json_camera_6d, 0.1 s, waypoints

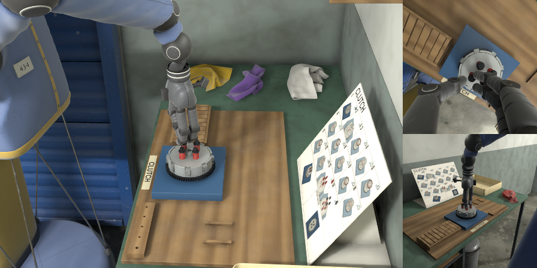R -52 1 1567, 3 83 56, 42 49 -76, 12, tips 0 -17 177, 15 16 178, -15 17 178. Base. Camera 1805, -3 -83 -56
{"arm": {"position": [-0.052, 0.001, 1.567], "rotation": [0.905, -0.261, 0.336, 0.424, 0.492, -0.760], "gripper": 0.012, "thumb": [0.000, -0.017, 0.177], "index": [0.015, 0.016, 0.178], "middle": [-0.015, 0.017, 0.178]}, "base": [0.000, 0.000, 0.000]}

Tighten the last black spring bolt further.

{"arm": {"position": [-0.053, 0.006, 1.570], "rotation": [0.658, -0.439, 0.612, 0.752, 0.340, -0.564], "gripper": 0.002, "thumb": [0.000, -0.013, 0.177], "index": [0.015, 0.012, 0.178], "middle": [-0.015, 0.013, 0.178]}, "base": [0.000, 0.000, 0.000]}
